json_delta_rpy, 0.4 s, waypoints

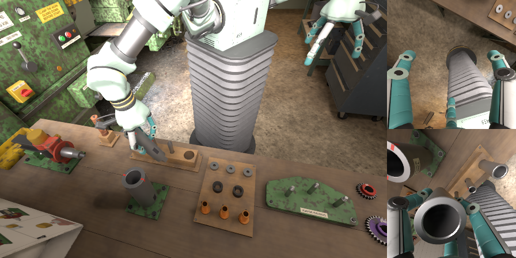R 244 -604 196, 5 11 -99, -69 73 4, 23, tips 0 -49 146, 4 1 147, -5 2 147. L 451 -59 358, 0 0 -100, 0 -100 0, 142, tips 0 82 147, 71 -41 147, -71 -41 147. Base. Camera 647 -687 641, -56 36 -75, 61 78 -8

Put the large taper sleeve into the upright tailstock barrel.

{"right": {"position": {"x": 44.9, "y": 113.9, "z": -8.1}, "rotation": {"roll": -14.8, "pitch": 13.2, "yaw": -1.8}, "grip": 0.32, "thumb": {"thumb_x": 0.0, "thumb_y": 35.7, "thumb_z": -10.7}, "index": {"index_x": -38.7, "index_y": -21.1, "index_z": -41.3}, "middle": {"middle_x": 38.5, "middle_y": -20.6, "middle_z": -40.2}}, "left": {"position": {"x": -1.0, "y": -0.2, "z": 0.5}}, "base": {"forward": -0.1, "left": 0.0, "turn_left": 0.0}}
